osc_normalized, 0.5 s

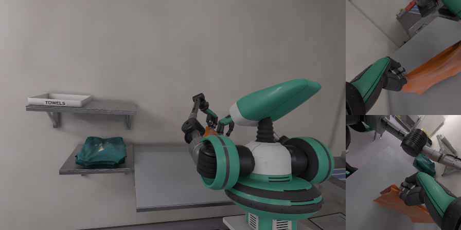R 417 -20 1055, -2 0 -100, 0 100 0, 2, tips 18 44 122, 23 61 126, 4 60 126, -12 54 122, -28 56 109. L 626 -27 1053, 0 0 -100, 1 100 0, 1, tips 16 -44 122, 20 -61 126, 4 -58 125, -13 -54 122, -27 -55 109. Base. Camera -514 526 1354, 95 -24 -19, -22 -97 9

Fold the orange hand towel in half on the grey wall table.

[0.000, 0.000, 0.000, 0.000, 0.000, 0.000, 1.00, 0.000, 0.000, 0.000, 0.000, 0.000, 0.000, 0.000, 0.000, 0.000, 0.000, 0.000, 0.000, 0.000, 0.000, 0.000, 0.000, 0.000, 0.000, 0.000, 0.000, 0.000, 1.00, 0.000, 0.000, 0.000, 0.000, 0.000, 0.000, 0.000, 0.000, 0.000, 0.000, 0.000, 0.000, 0.000, 0.000, 0.000, 0.000, 0.000, 0.000]
